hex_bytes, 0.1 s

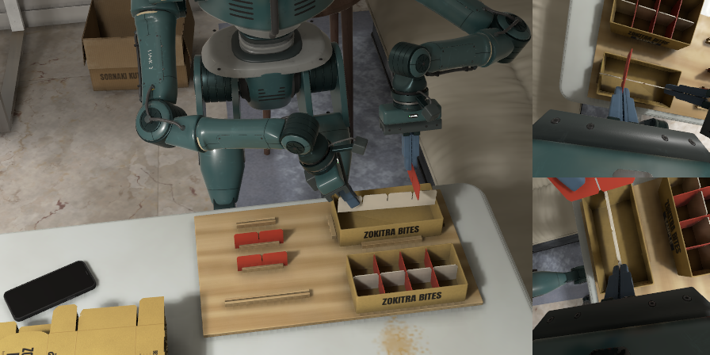R 120 1217 1259, 48 87 5, 11 0 -99, 1. L 235 1159 1297, 4 95 -31, -99 0 -12, 0. Base. Camera 1301, -3 67 74, 100 4 0

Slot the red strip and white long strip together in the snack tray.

7EA7FC812800800800FFF7F57FF820800800800FFF800800800
